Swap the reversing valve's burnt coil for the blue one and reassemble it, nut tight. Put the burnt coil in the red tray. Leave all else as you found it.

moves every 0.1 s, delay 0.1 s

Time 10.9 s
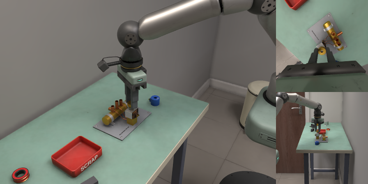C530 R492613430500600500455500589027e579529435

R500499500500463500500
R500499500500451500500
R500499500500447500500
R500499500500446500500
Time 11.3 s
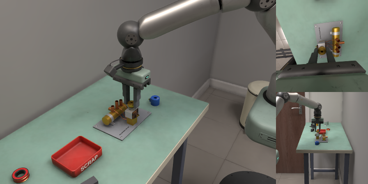C530 R492613430500600500413500549027e578528439

R500499500500446500500
R500499500500446500500
R500499500500446500500
R500499500500446500500
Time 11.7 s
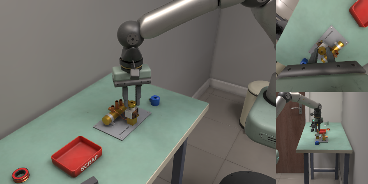C530 R493613430500600500405500468027e577527445

R500499500500446500500e498499510
R500499500500446500500
R500499500500446500500
R499500500500446500500
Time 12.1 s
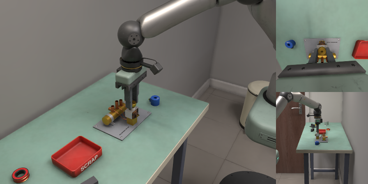C530 R493613430500600500460500408027e576526450

R499499500500446500500
R499499500500446500500
R499499500500446500500
R499499500500446500500
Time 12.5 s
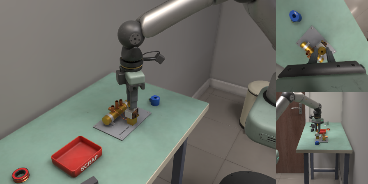C530 R493613430500600500541500409027e575526456

R499499500500446500500
R500499500500446500500
R500499500500446500500
R500499499500446500500
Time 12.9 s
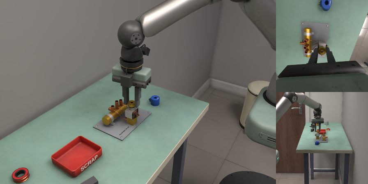C530 R493613430500600500595500470027e573527461

R500499499500446500500
R500500499500446500500
R500500500500446500500
R500500500500446499500
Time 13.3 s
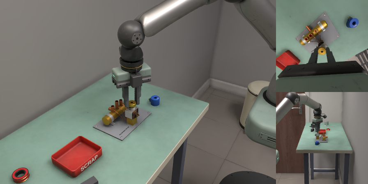C530 R492613430500600500586500550027e571528467

R500500500500446499500
R500500500500447500500
R500500500500452500500
R500500500500461500500
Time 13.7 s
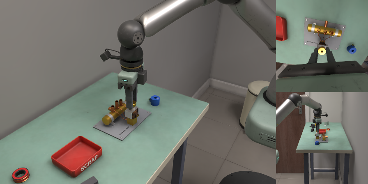C530 R492613430500600500522500598027e569531473

R500500500500478500500
R500500500500493500500
hold
hold
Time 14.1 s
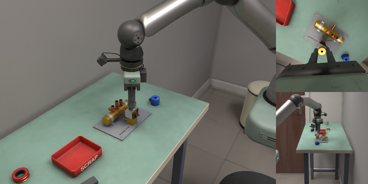C530 R492613430500600500494500600027e568532475

R500500500500511500510
R500500500500524500509
R500500500500538500500
R501500500500549500500
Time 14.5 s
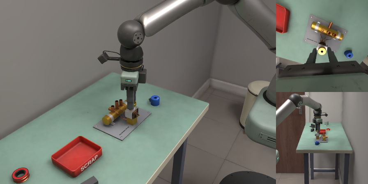C530 R492613430500600500520500598036e568532474

R501499500500553500500
R500499500500554500500
R499500500500554500500
R500500500500554500500
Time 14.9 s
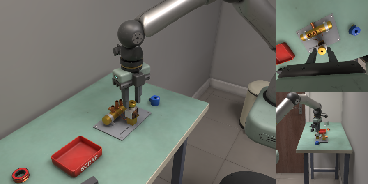C530 R492613430500600500585500553036e570529469

R500500500500554500500
R500500500500554500500
R500500500500554500500
R500500500500554500500
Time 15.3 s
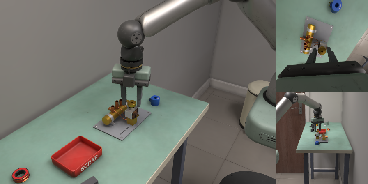C530 R492613430500600500596500472036e572527463

R500500500500554499500
R500500500500554499500
R500500500500554500500e505498484
R500500500500554500500
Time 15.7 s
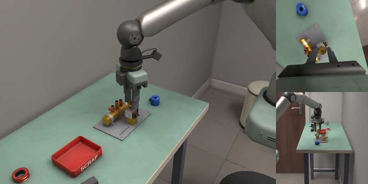C530 R492613430500600500543500410036e574526458

R500500500500553500500
R500500500500554500500
R501500499500554500500
R500500500500554500500
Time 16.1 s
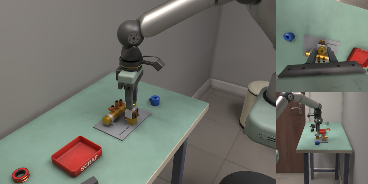C530 R493613429500600500463500407036e576526451

R500500501500554500500
R500500500500554500500
R500500500500554500500
R500500500500553500500
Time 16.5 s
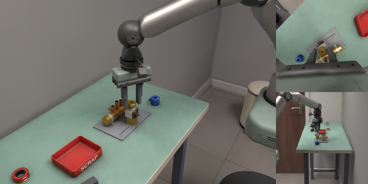C530 R493613430500600500406500466036e577526446

R500500500500553500500
R500501500500554500500
R500500500500554500500
R500500500500553500500
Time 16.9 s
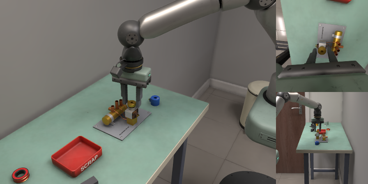C530 R493613430500600500412500547036e578527440

R500500500500547500500
R500500500500537500464
R500500500500511500500
R500500500500484500500
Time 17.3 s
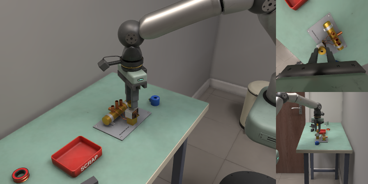C530 R493613430500600500455500589027e579529435

R500500500500464500500
R500500500501451500500
R500500500500446500500
R500500500500446500500
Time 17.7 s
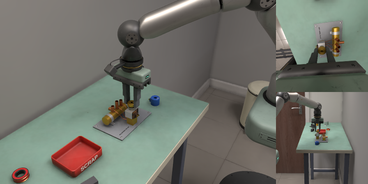C530 R493613430500600500412500548027e579528439

R500500500500446500500
R500500500500446500500e498499509
R500500500500447500500
R500500500500446500500
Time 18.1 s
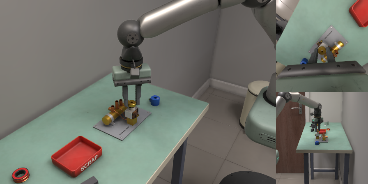C530 R493613430500600500405500468027e578527444

R500500500500446500500
R500500500500446500500
R500500500500446500500
R500500500500446500500
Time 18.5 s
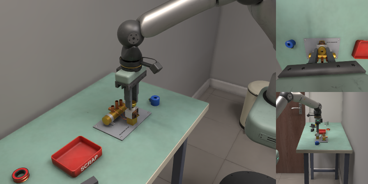C530 R493613430500600500460500408027e576526450

R500500500500446500500
R500500500500446500500
R500500500500446500500
R500500500500446500500
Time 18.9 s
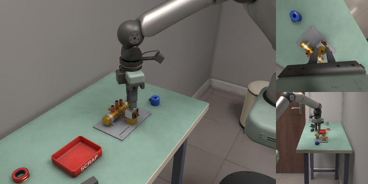C530 R493613430500600500542500409027e575526455

R500500500500446500500
R500500500500446500500
R500500500500446500500
R500500500500446500500
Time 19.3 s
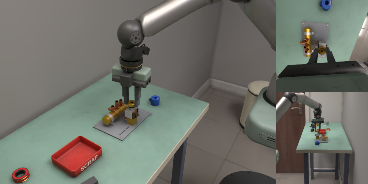C530 R493613430500600500595500470027e573527461

R500500500500446500500
R500500500500446500500
R500500500500447500500
R500500500500446500500
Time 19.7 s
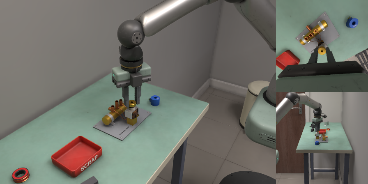C530 R493613430500600500586500551027e571528467

R500500500500446500500
R500500500500448500500
R500500500500453500500
R500500500500461500500
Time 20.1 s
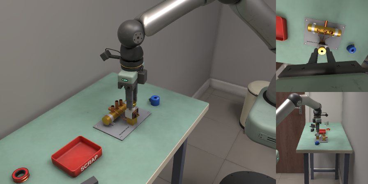C530 R493613430500600500523500597027e569531472

R500500500500477500500
hold
hold
R500500500500511500510
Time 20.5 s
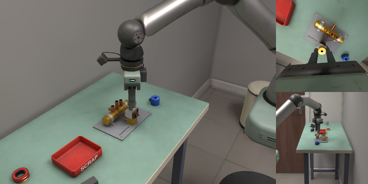C530 R493613430500600500494500600027e568532475

R500500500500524500509
R500500500500538500500
R500500500500549500500
R500500500500553500500
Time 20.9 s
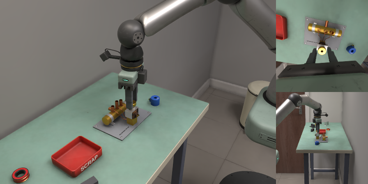C530 R493613430500600500538500592036e569531473

R500500500500554500500
R500500500500554500500
R500499500500554500500
R500500500500554500500
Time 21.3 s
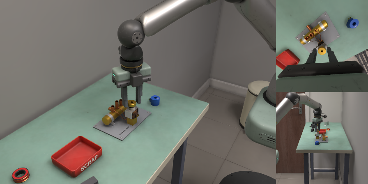C530 R493613430500600500594500534036e571528467

R500500500500554500500
R500500500500554500500
R500500500500554500500
R500500500500553499500
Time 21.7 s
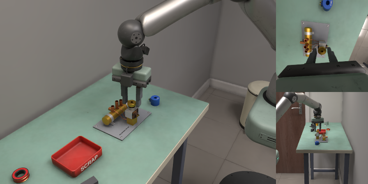C530 R492613430500600500588500453036e573527462

R500500500500554499500
R500500500500554500500
R500500500500554500500
R500500500500554500500
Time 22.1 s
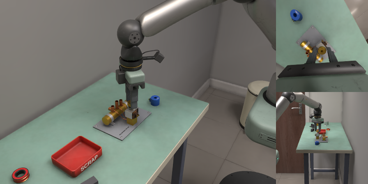C530 R493613430500600500524500403036e574526456

R500500500500554500500
R501500500500554500500e504499484
R500500500500554500500
R500500499500554500500
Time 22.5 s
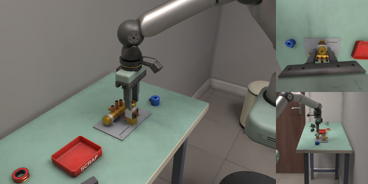C530 R493613430500600500444500417036e576526450

R500500500500554500500
R500500500500554500500
R500501500500553500500
R500501500500553500500
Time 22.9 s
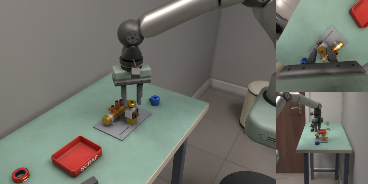C530 R492613430500600500401500486036e578526444

R500500500500554500500
R500500500500554500500
R500500500500553500500
R500500500500548500500
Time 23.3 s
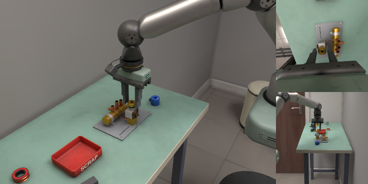C530 R493613430500600500423500563036e579528439

R500500501500537500464
R500500500501511500500
R500500500501484500500
R500500500500464500500
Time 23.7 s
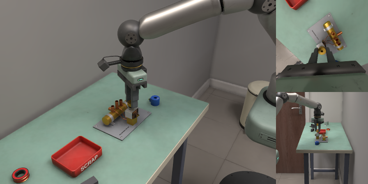C530 R493613430500600500449500586027e579529435

R500500500500451500500
R500500500500446500500
R500500500500446500500
R500500500500446500500
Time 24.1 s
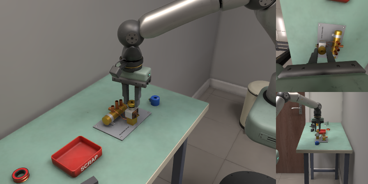C530 R493613430500600500404500529027e578527440

R500500500500446500500
R500500500500446500500
R500500500500446500500
R500500500500446500500e498500509
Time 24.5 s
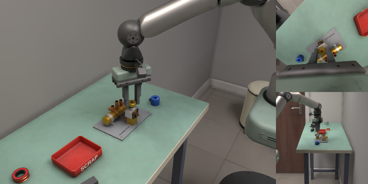C530 R493613430500600500414500448027e577526446

R500500500500447500500
R500500500500446500500
R500500500500446500500
R500500500500446500500
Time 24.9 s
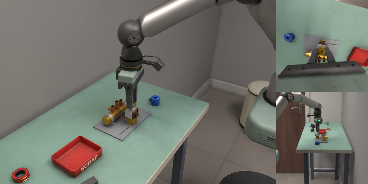C530 R493613430500600500481500402027e576526451

R500500500500446500500
R500500500500446500500
R500500500500446500500
R500500500500446500500
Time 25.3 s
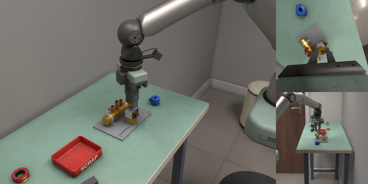C530 R493613430500600500560500420027e574526457

R500500500500446500500
R500500500500446500500
R500500500500446500500
R500500500500446500500
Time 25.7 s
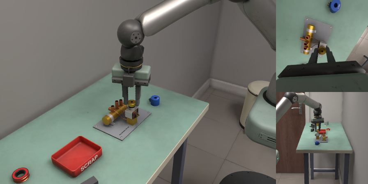C530 R493613430500600500600500491027e572527463

R500500500500446500500
R500499500500447500500
R500499500500446500500
R500498500500446500500
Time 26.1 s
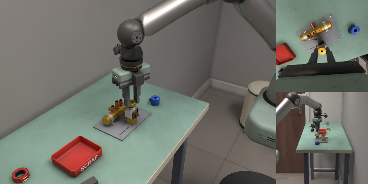C530 R493612430500600500574500567027e570529468

R500498500500447500500
R500499500500453500500
R500499500500461500500
R500499500500477500500
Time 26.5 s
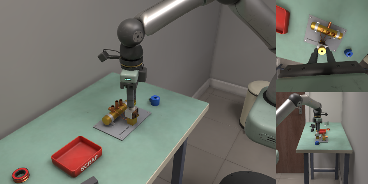C530 R492612430500600500507500600027e569531473

hold
hold
hold
R500497500
R500494499
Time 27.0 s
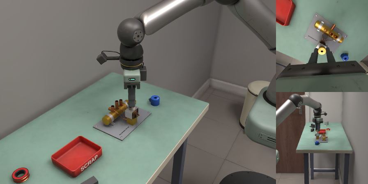C530 R492612430500600500494500600027e568532475

R502492495499504500500
R504492489500508500500
R505496484500513500500
R506502480500516500500
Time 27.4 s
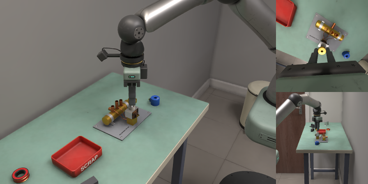C530 R493609427500600500500500600027e569531473

R507506478500518500500
R507508477500519500500
R507511477500518500500
R508516477500518500500
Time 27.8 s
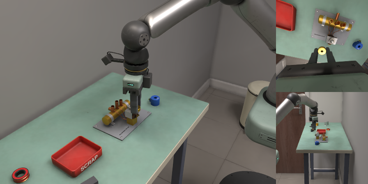C530 R496611418500600500527500596027e569530467

R508525478500517500500
R506533481500515500500
R503534488500510500500
R502530494500505500500
